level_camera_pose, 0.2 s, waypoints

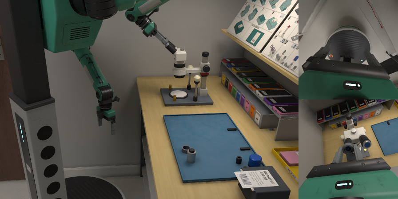R 84 379 1510, 75 66 3, 1 4 -100, 34. L -221 842 1400, 0 100 0, 68 0 -73, 110. Base. Camera 1494, 1 43 90, 100 -2 0
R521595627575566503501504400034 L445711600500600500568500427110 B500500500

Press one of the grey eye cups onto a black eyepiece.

R521595628574568503500505400025 L445710600500600500568500427110
